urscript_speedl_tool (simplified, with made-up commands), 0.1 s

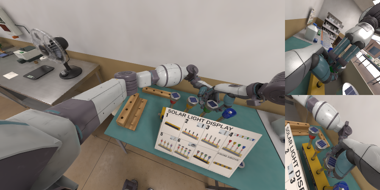R 387 424 306, 0 100 -2, -29 2 96, 48, tips 21 24 153, 34 94 155, 9 90 154. L 387 465 316, -21 43 -88, -97 1 24, 21, tips 22 -28 153, 23 -85 155, 9 -56 78. Base. Camera 691, 0 75 66, 100 0 0

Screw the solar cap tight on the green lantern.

right: speedl(in_tool([0.004, -0.004, -0.002, 0.03, 0.01, 1.18]), a=5)
right: rq_move(185)
right: set_thumb([0.000, 0.000, 0.000])
right: set_index([0.000, 0.000, 0.000])
right: set_middle([0.000, 0.000, 0.000])
left: speedl(in_tool([0.000, 0.000, 0.000, 0.00, 0.00, 0.00]), a=5)
left: rq_move(241)
left: set_thumb([0.000, 0.000, 0.000])
left: set_index([0.000, 0.000, 0.000])
left: set_middle([0.000, 0.000, 0.000])
set_base([0.000, 0.000, 0.00])
